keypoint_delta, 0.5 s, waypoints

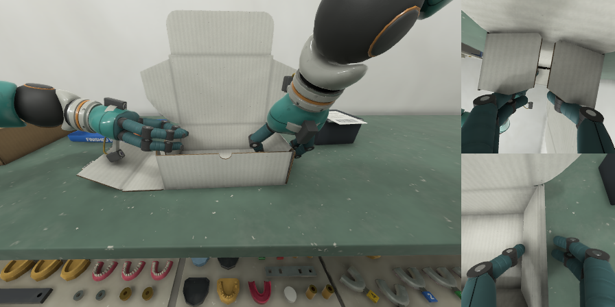R 95 164 294, -8 86 51, 99 3 10, 42, tips 0 -29 145, 12 32 146, -12 29 146. L -107 126 291, 96 27 5, -8 12 99, 30, tips 0 23 145, 12 -24 146, -12 -24 146. Base. Head 0 30. Camera 1062, 0 50 87, 100 0 0

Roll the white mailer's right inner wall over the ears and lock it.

R500500501517501502484499499t500510498i500492499m500492499 L500500501500501504500500495t500502500i500500500m500500500 B500500500
